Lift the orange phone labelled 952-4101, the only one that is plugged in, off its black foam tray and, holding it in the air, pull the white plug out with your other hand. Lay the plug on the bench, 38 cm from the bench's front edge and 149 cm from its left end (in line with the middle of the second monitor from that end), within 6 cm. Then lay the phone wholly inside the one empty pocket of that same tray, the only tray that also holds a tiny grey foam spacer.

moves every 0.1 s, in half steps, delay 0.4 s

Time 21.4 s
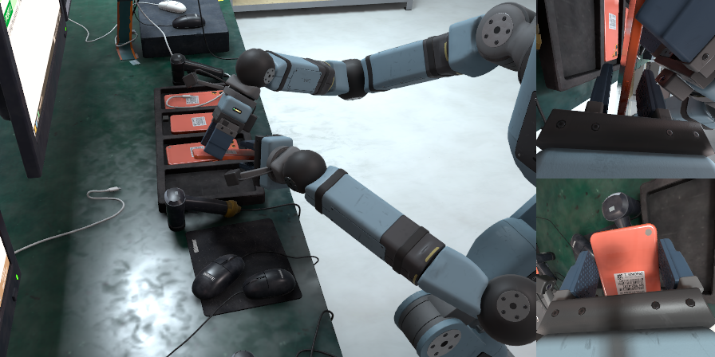C538 R469681503452576456485542589076e551690591 L488683503445534576504410543032e586679400

R501498502 L517488477
R500500506 L529482459
R497506514 L538478447
R488516524502500499500 L543474443e515506426
R477526530504500499500 L542474446
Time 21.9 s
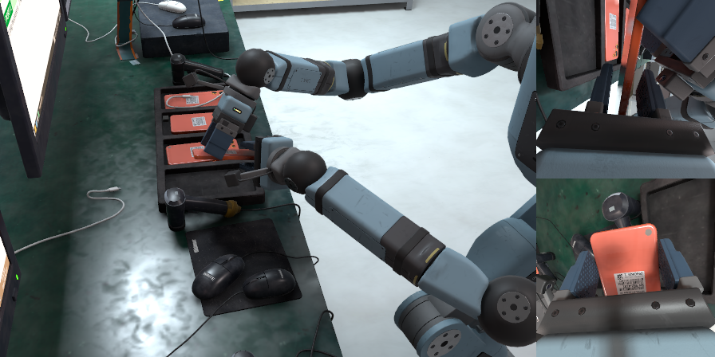C538 R469681503452576456485542589076e551690591 L488682502445534576504410543032e586679399

R466536528515500499500 L534478453
R458544524525500497500 L528484462
R455548517531500497500 L518490474
R460548509533502498500 L511492485
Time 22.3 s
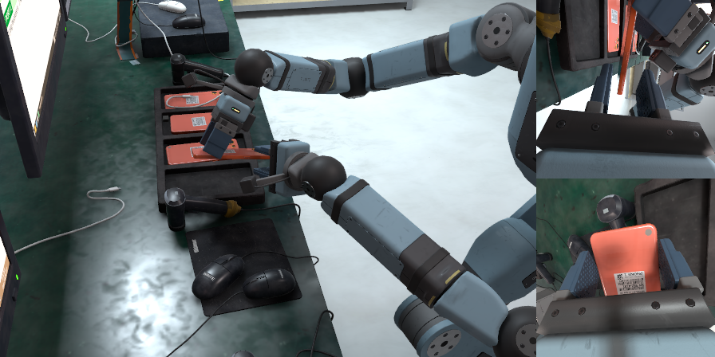C538 R468683506452576456485542590076e552689593 L496678491445534576504410543032e589681385

R472544504535502497500
R486538503533500498500
R494526502527500498500 L500500500
R499516503518500497500
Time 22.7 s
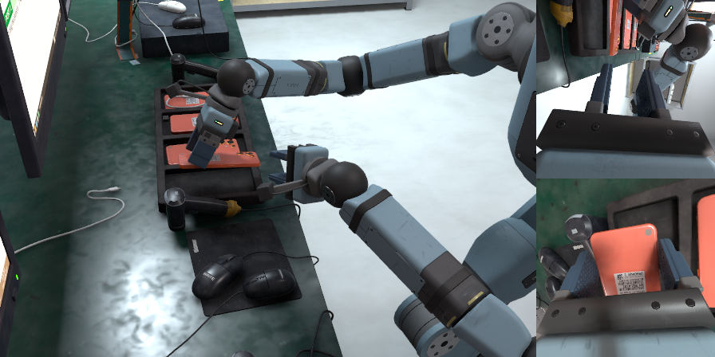C538 R459692511454583469485527595076e549687591 L502674483445534576504410543032e592683375

R501506502
R500502500502500499500
R500498500
hold
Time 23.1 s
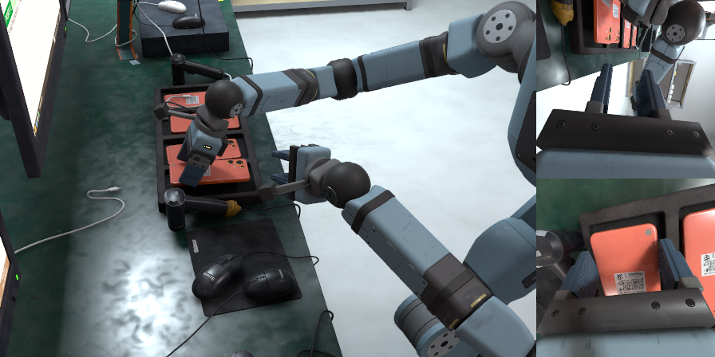C538 R455701512454589491486503599076e544686585 L503674482445534576504410543032e593683374

hold
hold
R502504499
R502508499
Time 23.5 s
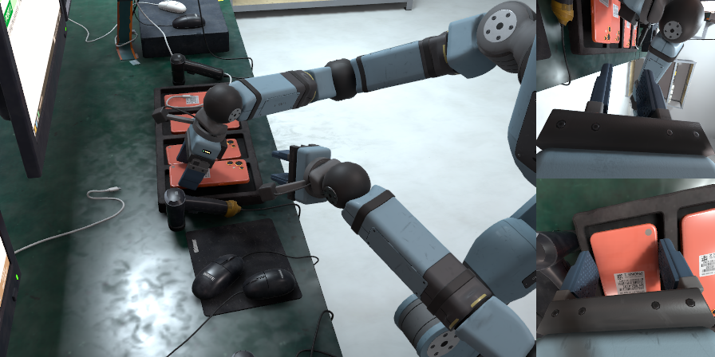C538 R455702512455589494486500599076e543686584 L503674482445534576504410543032e593683374

R502514499
R502520499
R502522499
R500518500
R500512500
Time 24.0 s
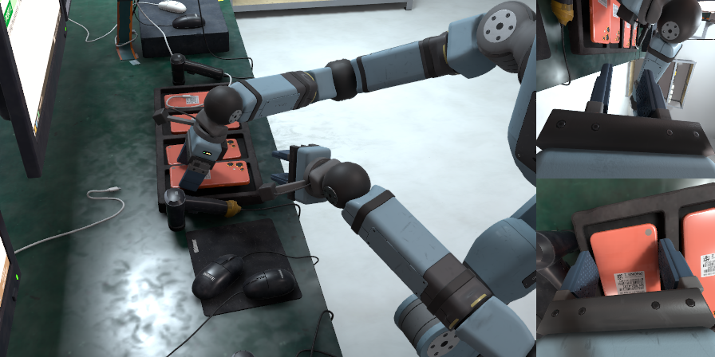C538 R455703512455589494486500599076e544686584 L503674482445534576504410543032e593683374

R500506500
hold
R503500501
hold
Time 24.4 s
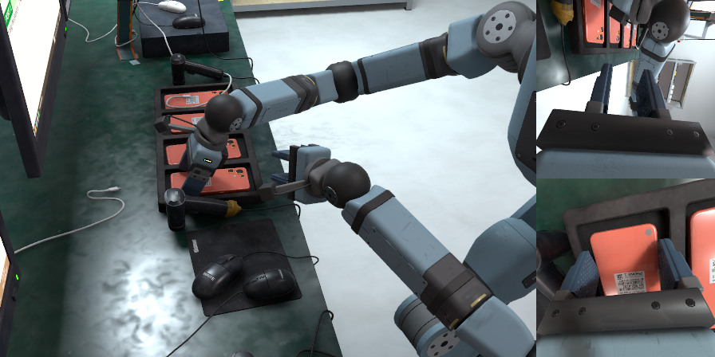C538 R455708512455589494486500599076e545688585 L503674482445534576504410543032e593683374

hold
R500498500500500500510
R500498500500500500503
hold
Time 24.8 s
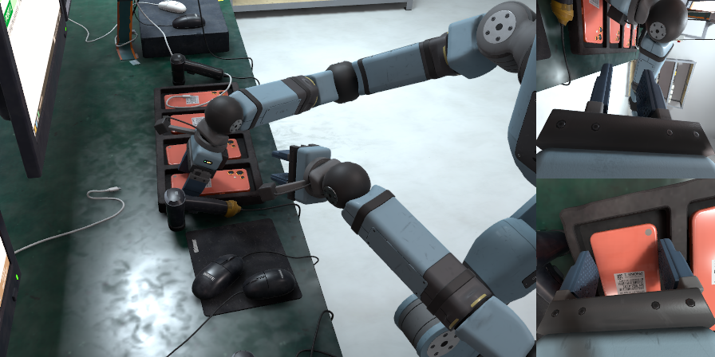C538 R455709512455589494486500599076e545688585 L503674482445534576504410543032e593683374

hold
hold
hold
hold
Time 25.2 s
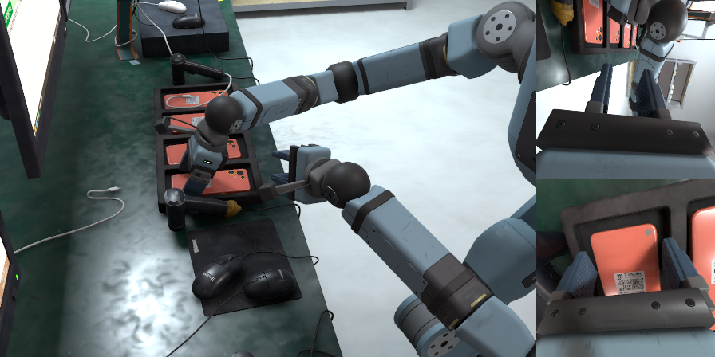C538 R455708512455589494486500599078e545688585 L503674482445534576504410543032e593683374

hold
R500496500
R500490500
R500480500
R500470500
R500456500
R501444502
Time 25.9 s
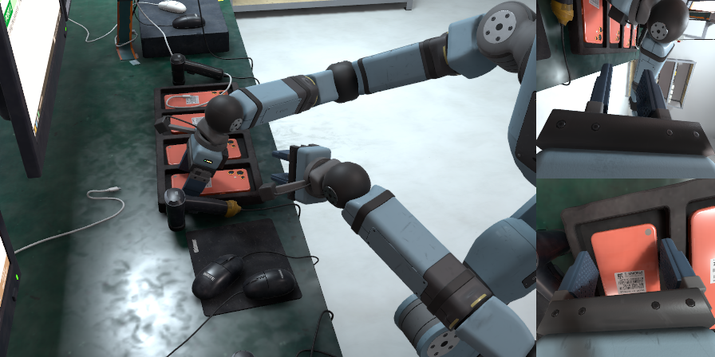C538 R455708512455589494486500599079e545688585 L503674482445534576504410543032e593683374

R510436515
R523430534e505476530
R535432547
R539440552
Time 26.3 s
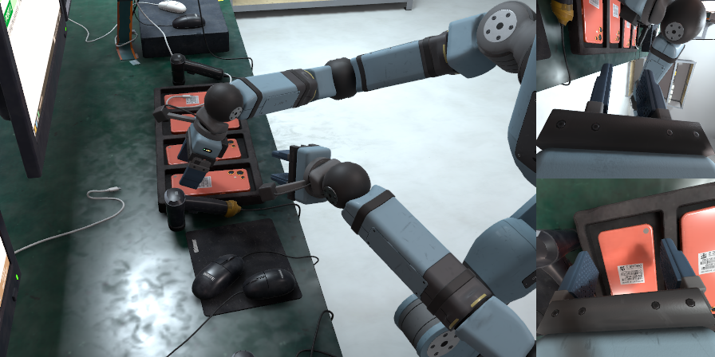C538 R455700512455589494486500599079e543686585 L503674482445534576504410543032e593683374

R535456547
R526474535
R512488519
R502498506
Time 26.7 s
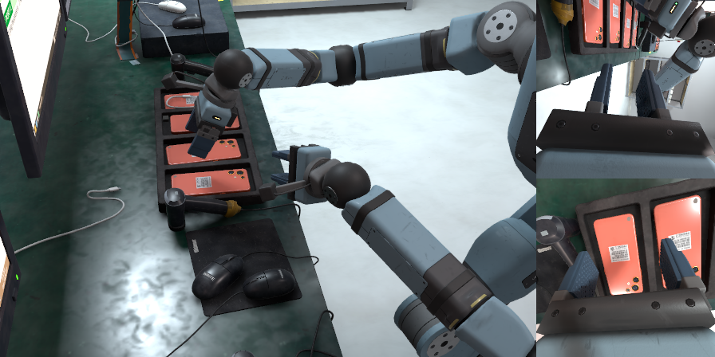C538 R461685520455589494486500599079e544680591 L503674482445534576504410543032e592683374

hold
hold
hold
R500500500
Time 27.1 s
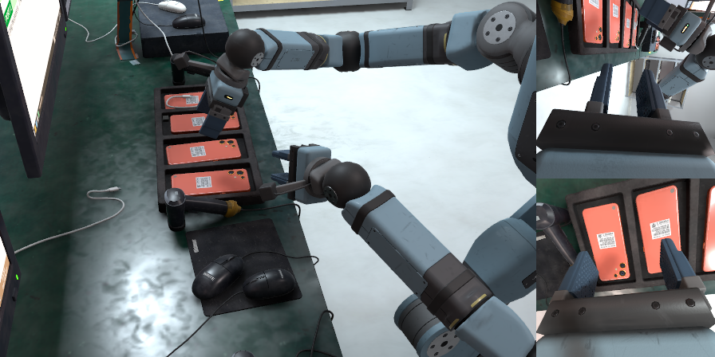C538 R466680526455589494486500599079e548675599 L503673482445534576504410543032e592683374

hold
hold
hold
hold
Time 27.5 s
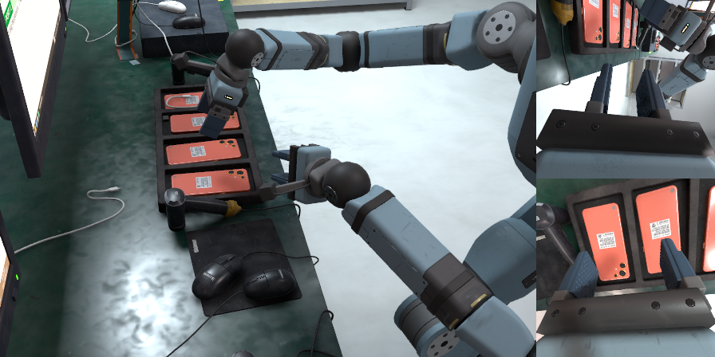C538 R466680526455589494486500599079e548675599 L503674482445534576504410543032e592683374

hold
hold
hold
hold
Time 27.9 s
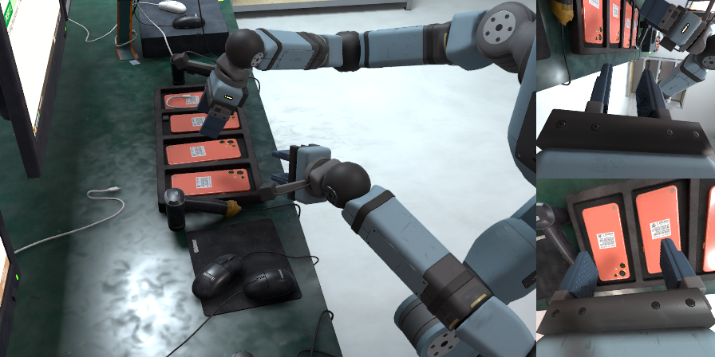C538 R466680526455589494486500599079e548675599 L503674482445534576504410543032e592683374

done
